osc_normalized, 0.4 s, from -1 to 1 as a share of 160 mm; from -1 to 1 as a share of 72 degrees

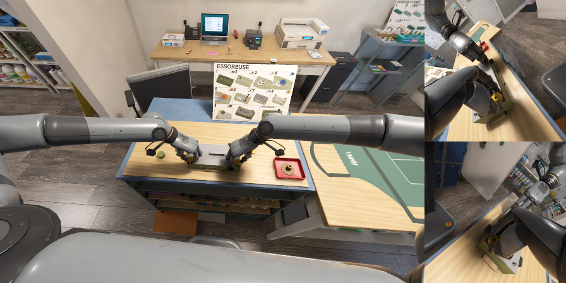R 451 -67 81, 0 -1 -100, -25 97 -1, 16, tips 16 29 123, 25 62 126, 6 62 124, -13 42 57. L 444 136 81, 1 1 -100, -5 100 1, 17, tips 18 -30 123, 25 -63 125, 6 -63 124, -13 -42 57. Base. Head 6 53. Camera 123 7 645, 60 6 -80, 10 -99 0

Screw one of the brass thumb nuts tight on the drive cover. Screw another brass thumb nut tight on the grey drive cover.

[-0.001, -0.002, -0.002, -0.002, 0.003, -0.349, 0.96, 0.000, 0.000, 0.000, 0.000, 0.000, 0.000, 0.000, 0.000, 0.000, 0.000, 0.000, 0.000, -0.001, -0.002, 0.002, -0.010, 0.000, -0.348, 0.96, 0.000, 0.000, 0.000, 0.000, 0.000, 0.000, 0.000, 0.000, 0.000, -0.001, -0.007, -0.007, 0.000, 0.000, 0.000, 0.000, 0.000]
